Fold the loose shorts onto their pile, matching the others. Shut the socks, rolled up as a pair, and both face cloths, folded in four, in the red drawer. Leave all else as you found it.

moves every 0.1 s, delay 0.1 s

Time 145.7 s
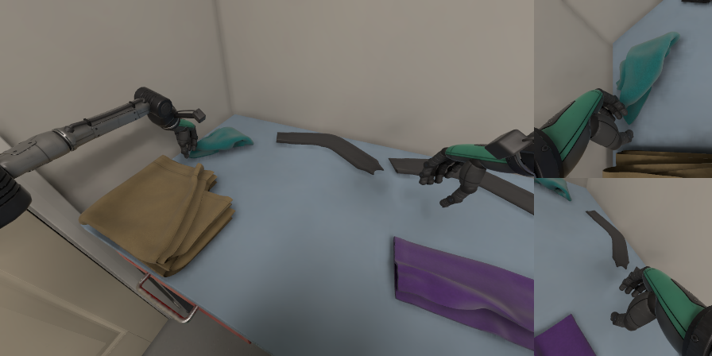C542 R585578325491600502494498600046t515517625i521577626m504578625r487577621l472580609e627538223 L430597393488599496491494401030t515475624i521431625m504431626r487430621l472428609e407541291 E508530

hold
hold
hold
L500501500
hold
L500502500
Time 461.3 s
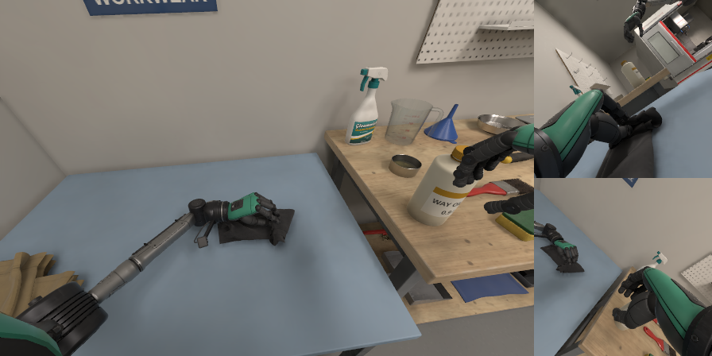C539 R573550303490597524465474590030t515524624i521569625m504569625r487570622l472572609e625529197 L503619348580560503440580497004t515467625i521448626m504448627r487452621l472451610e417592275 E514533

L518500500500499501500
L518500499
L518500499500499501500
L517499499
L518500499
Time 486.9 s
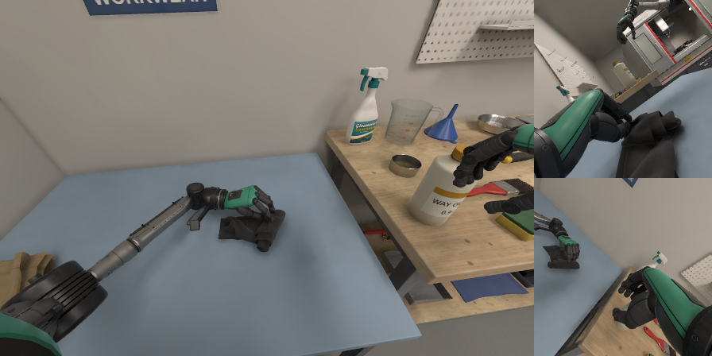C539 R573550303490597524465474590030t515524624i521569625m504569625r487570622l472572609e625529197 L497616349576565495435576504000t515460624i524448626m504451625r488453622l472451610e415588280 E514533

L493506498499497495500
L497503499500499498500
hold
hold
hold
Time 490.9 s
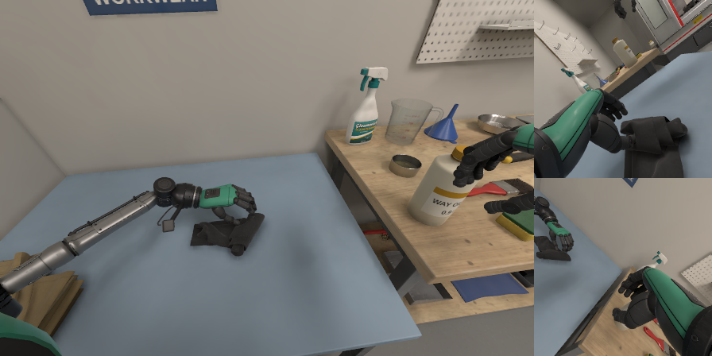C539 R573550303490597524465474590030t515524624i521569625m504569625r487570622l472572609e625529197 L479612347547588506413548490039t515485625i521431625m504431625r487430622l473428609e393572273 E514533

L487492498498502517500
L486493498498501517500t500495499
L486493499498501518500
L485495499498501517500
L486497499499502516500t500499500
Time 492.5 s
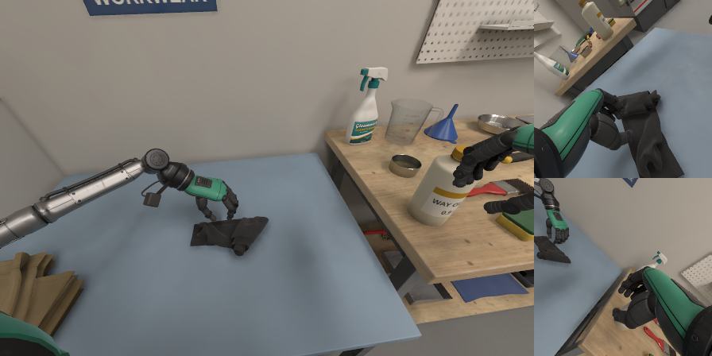C539 R573550303490597524465474590030t515524624i521569625m504569625r487570622l472572609e625529197 L461609345509600501401509491030t515475624i521431625m504431625r487430622l473428609e387559276 E514533

L477504498500499503500
L479504498499499503500
L482505498
L483506499499500502500
L485511499
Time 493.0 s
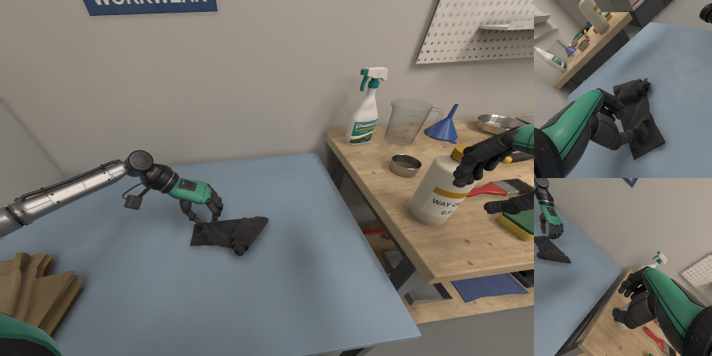C539 R573550303490597524465474590030t515524624i521569625m504569625r487570622l472572609e625529197 L451612344505600500401505490030t515475624i521431625m504431625r487430622l473428609e384555273 E514533

L487517498500500501500
L491521499
L496521499
L500514500
hold
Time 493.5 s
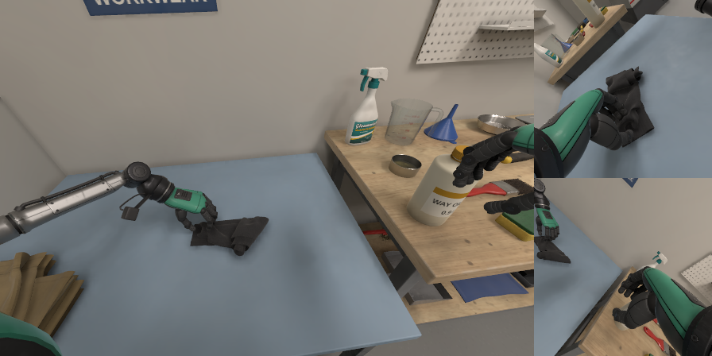C539 R573550303490597524465474590030t515524624i521569625m504569625r487570622l472572609e625529197 L447621344504600500401504490030t515475624i521431625m504431625r487430622l473428609e384557272 E514533

hold
hold
L500500500
L500502500
L500503500
L500503499
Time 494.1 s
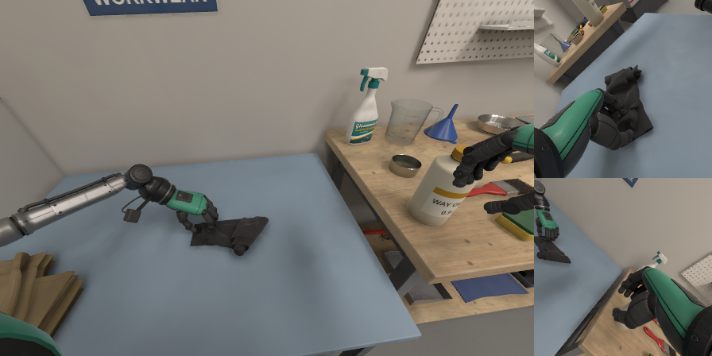C539 R573550303490597524465474590030t515524624i521569625m504569625r487570622l472572609e625529197 L447622344504600500401504490030t515475624i521431625m504431625r487430622l473428609e384558272 E514533

L500503500
L500503500
L500503500
L500503500
L500504500
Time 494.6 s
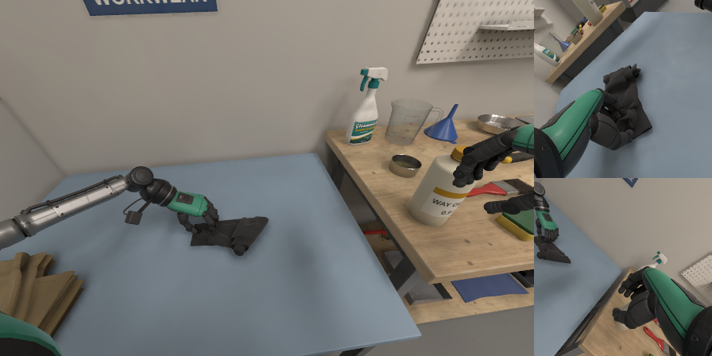C539 R573550303490596524465474590030t515524624i521569625m504569625r487570622l472572609e625529197 L447623344504600500401504490030t515475624i521431625m504431625r487430622l473428609e385558272 E514533

hold
Li500500501
Lm500499501
Lm500498501
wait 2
Lt500495500i500506500m500504501r500506500l500505500
hold
Li500507499m500504500r500506500l500505500
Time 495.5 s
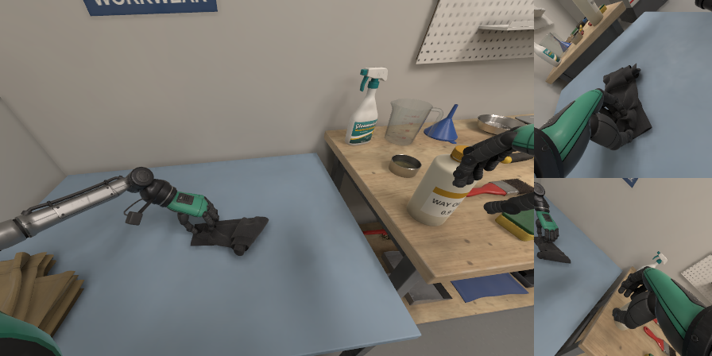C539 R573550303490596524465474590030t515524624i521569625m504569625r487570622l472572609e625529197 L447623344504600501401504490026t515473624i521433626m504433625r487433622l472431609e385558272 E514533

Lt500496500i500507499m500505500r500506500l500505500
Lt500496500i500507500m500505500r500506500l500505500
Lt500496500i500505500r500506500l500505500
Lt500496500i500506500m500504501r500506500l500505500
Lt500495500i500507499m500504500r500506500l500504500
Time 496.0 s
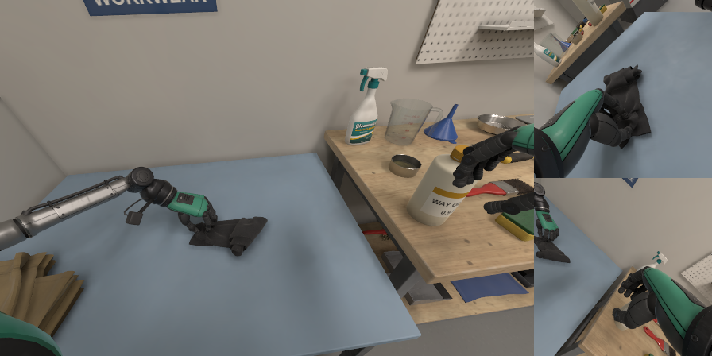C539 R573550303490596524465474590030t515524624i521569625m504569625r487570622l472572609e625529197 L447623344504600501401504490013t515468624i521441626m504440625r487442622l472438609e385558272 E514533

Lt500495500m500504501r500506500l500505500
Lt500495500i500507499m500505500r500506499l500505500
Lt500494499i500506499m500504500r500506499l500505500
Lt500494500i500506499m500505500r500505500l500505500
Lt500493499i500506498m500505500l500505500
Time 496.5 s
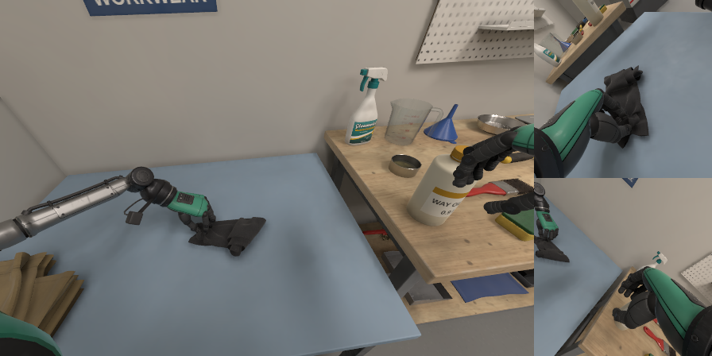C539 R573550303490596524465474590030t515524624i521569625m504569625r487570622l472572609e625529197 L447623344504600501401504490003t515464625i521447626m504446625r487451621l472446609e385558272 E514533

Lt500498499i500502499m500505500l501505500
Lt500493498i499504499m500501499
Lt501486495i499508497m500502498
Lt501479493i498511496m500503498
Lt502478492i499512495m500505498
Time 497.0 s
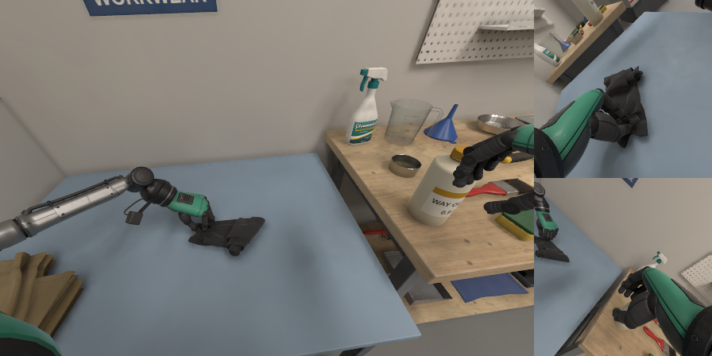C539 R573550303490596524465474590030t515524624i521569625m504569625r487570622l472572609e625529197 L447623344504600501401504490000t515463625i521448626m504448625r487453622l473451609e385558272 E514533

hold
L499503500
hold
Lm501504498
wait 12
L501499499
L504494499500501499500
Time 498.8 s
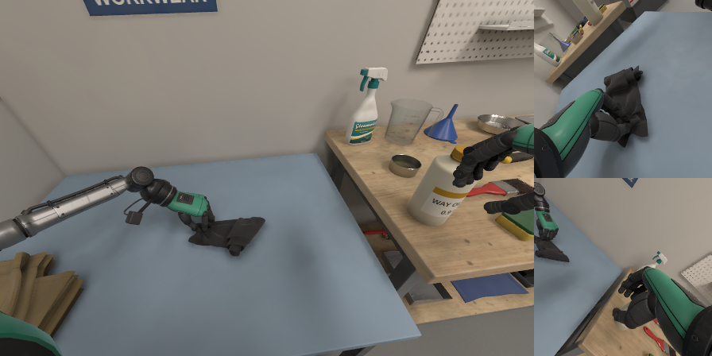C539 R573550303490596524465474590030t515524624i521569625m504569625r487570622l472572609e625529197 L447623344504600501401504490000t516462625i523448626m504448625r487453622l473451609e385558272 E514533

L506490500500502498500
L507488500500502498500
L508488500500502499500
L508489500500503501500
L509489500500503503500
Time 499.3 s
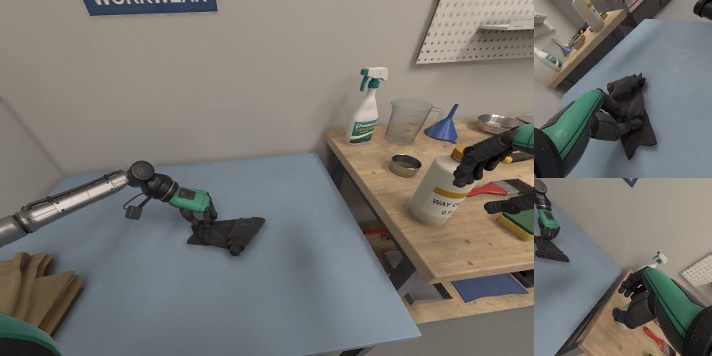C539 R573550303490597524465474590030t515524624i521569625m504569625r487570622l472572609e625529197 L451617344505600501400505494000t515460625i523448626m504448625r487453622l473451609e385558273 E514533

L509490499500503504500
L510490499500503504500
L510490499499503504500
L511490500500503504500
L511490500500503505500
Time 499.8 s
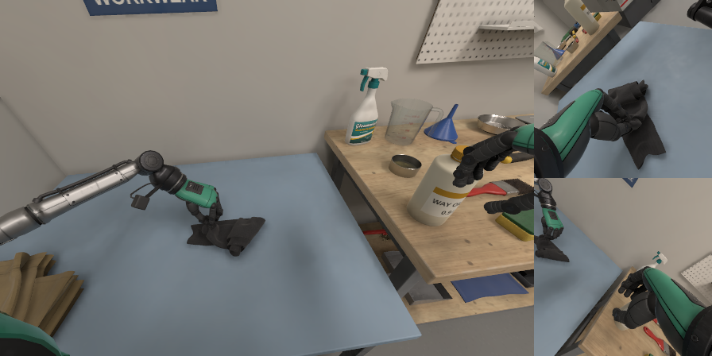C539 R573550303490597524465474590030t515524624i521569625m504569625r487570622l472572609e625529197 L456613344499600500400499499000t515460625i523448626m504448625r487453622l473451609e388559277 E514533

L511491499500504505500
L511491499500504505500
L512492499500503504500
L512492499500503504500
hold
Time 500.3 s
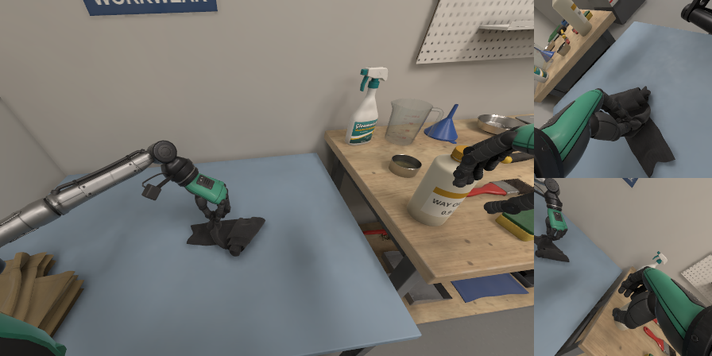C539 R573550303490597524465474590030t515524624i521569625m504569625r487570622l472572609e625529197 L461608343491600500401491505000t515460625i523448626m504448625r487453622l473451609e392561281 E514533

L503498500
hold
hold
hold
L506497499501502504500
L512495499501504508500
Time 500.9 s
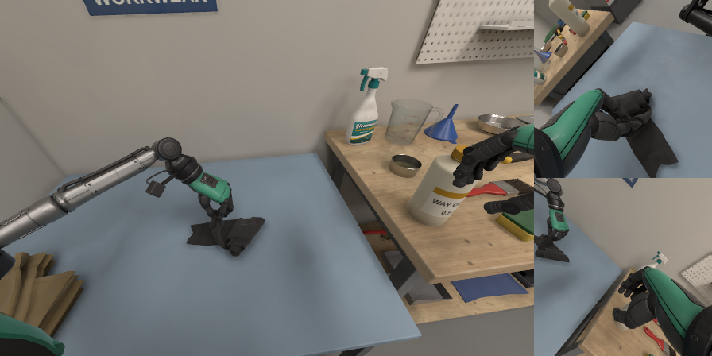C539 R573550303490597524465474590030t515524624i521569625m504569625r487570622l472572609e625529197 L462608343488599500401488506000t515460625i523448626m504448625r487453622l473451609e393561283 E514533

L516494499502505510500
L516495499502504510500
L515497498502505510500
L515498498501505510500
L515499498501505510500
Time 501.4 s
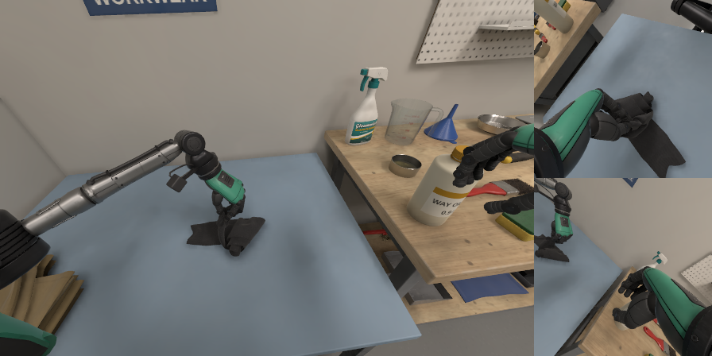C539 R573550303490597524465474590030t515524624i521569625m504569625r487570622l472572609e625529197 L469606343472596505405471514000t515460625i523448626m504448625r487453622l473451609e401563290 E514533

L515500498502504510500
L514502498502504509500
L514504498502504508500
L514505498502504508500
L514507497502504509500
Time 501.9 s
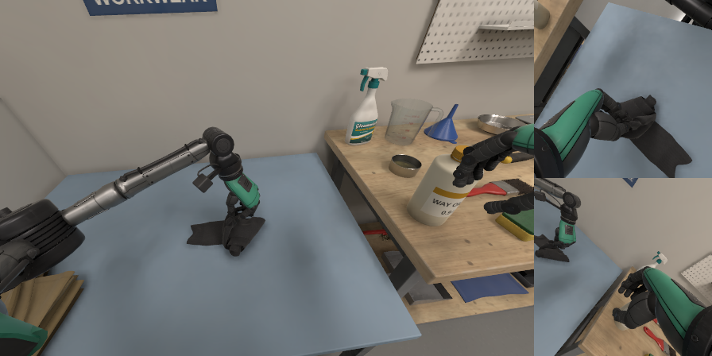C539 R573550303490597524465474590030t515524624i521569625m504569625r487570622l472572609e625529197 L476607342457590510412456519000t515460625i523448626m504448625r487453622l473451609e410564296 E514533

L514507498502503508500
L514508498502503508500
L513508498502503507500
L512508498502503506500
L511509499502502505500
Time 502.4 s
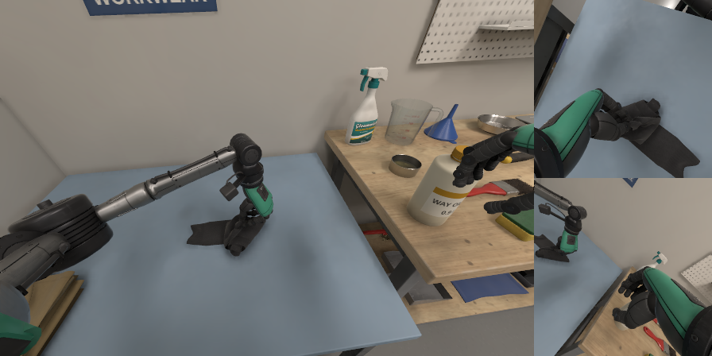C539 R573550303490597524465474590030t515524624i521569625m504569625r487570622l472572609e625529197 L482611341447583515420445522000t516460625i523448626m504448625r487453622l473451609e419566300 E514533

L510510499502502505500
L510511499502502504500
L509510499502502504500
L506507499
hold
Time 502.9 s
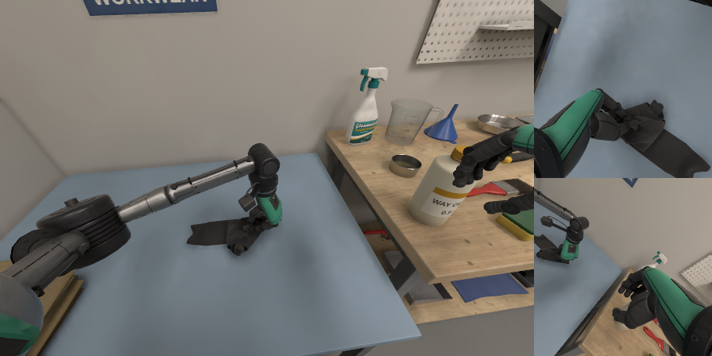C539 R573550303490597524465474590030t515524624i521569625m504569625r487570622l472572609e625529197 L486616341441579519425438523000t516460625i523448626m504448625r487453622l473451609e425567302 E514533

L500500500500500500500
L500499500
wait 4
Li497511496l500499500
Lt501489495i498505497m500500499r500495500l499495501
Lt500501499i499495500m500494500r500489501l499492501
Lt500508500i499488501m500490501r500486500l499487501
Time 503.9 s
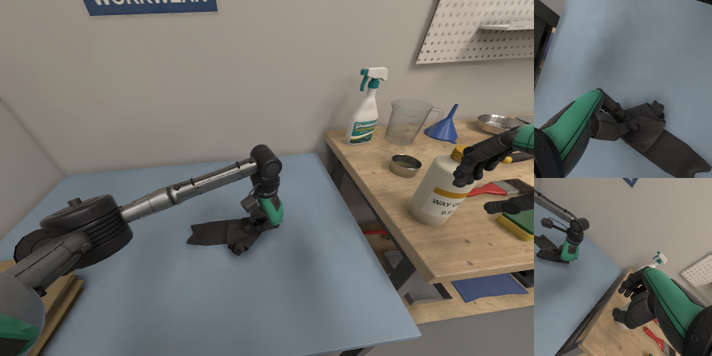C539 R573550303490597524465474590030t515524624i521569625m504569625r487570622l472572609e625529197 L486616341441579519425438523000t515460624i522447626m504448625r487451622l472449610e425567302 E514533

Lt500510501i499490500m500490501l500491500
Lt500509501i499493499r500493499
Lt500504500i500499499m500498500l501496499
Lt500501500
hold
